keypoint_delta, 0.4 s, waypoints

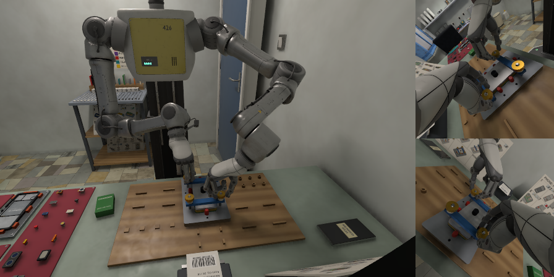R -74 464 618, 0 100 0, 32 0 -95, 27, tips 15 28 134, 27 72 135, 6 71 135, -11 47 60. L 47 464 525, 0 100 0, 100 0 -5, 26, tips 15 -29 134, 26 -72 135, 5 -69 134, -11 -45 61. Base. Camera 544, 0 45 89, 100 -1 0

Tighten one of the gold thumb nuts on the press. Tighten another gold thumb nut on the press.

R500500500482501483517501517t500501500i500500500m500499500r500499504 L500501500500499526503500474t500500500i500501500m502499501r500501504 B500500499
